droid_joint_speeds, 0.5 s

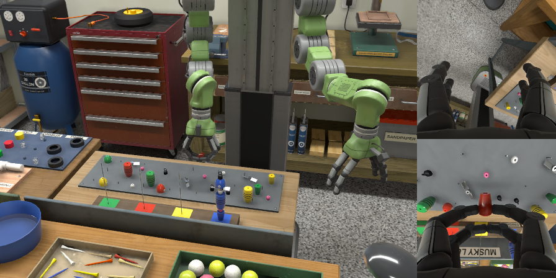R joints -16 -29 52 89 134 124 58, 437 -110 100, 22 1 -98, -7 100 0, 16, tips 18 -17 131, 18 14 130, -18 6 127, -18 -7 127. L joints 20 5 63 40 128 138 -130, 537 366 162, 0 0 -100, 53 -85 -1, 126, tips 18 74 147, 18 -74 147, -18 -74 147, -18 74 147. Torso joints 826. Base. Camera 1589 222 871, -84 -22 -50, -24 97 -2

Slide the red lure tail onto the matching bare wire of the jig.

[-0.54, -0.55, -0.63, 0.82, -0.20, -1.20, 1.59, 1.00, 0.000, 0.000, 0.000, 0.000, 0.000, 0.000, 0.000, 0.000, 0.000, 0.000, 0.000, 0.000, 0.00, 0.01, -0.01, 0.00, 0.00, -0.01, 0.01, 0.00, 0.000, 0.000, 0.000, 0.000, 0.000, 0.000, 0.000, 0.000, 0.000, 0.000, 0.000, 0.000, 0.001, 0.000, 0.000, 0.000]
